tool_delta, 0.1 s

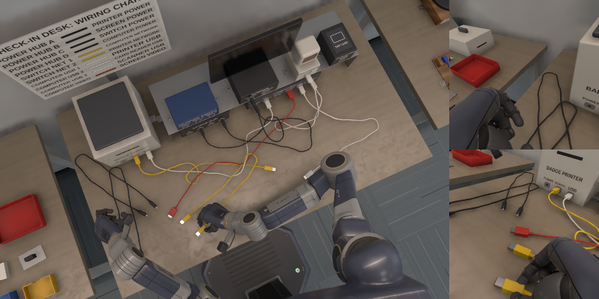R -67 1221 -31, -31 88 -35, -74 0 67, 2, tips 16 33 124, 16 56 125, 6 44 70, -9 40 62, -21 39 57. L -333 1122 16, 10 88 46, 98 0 -22, 13, tips 17 -27 107, 17 -67 108, 7 -43 74, -10 -40 66, -22 -39 59. Base. Camera 1996, 0 98 19, 100 0 0

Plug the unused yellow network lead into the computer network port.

R499501502500500500498t504534484i507468482m500500496r500500496l501500498 L500500500500500500501t500500500i499499500m500500500r500500500l500501500 B500500500
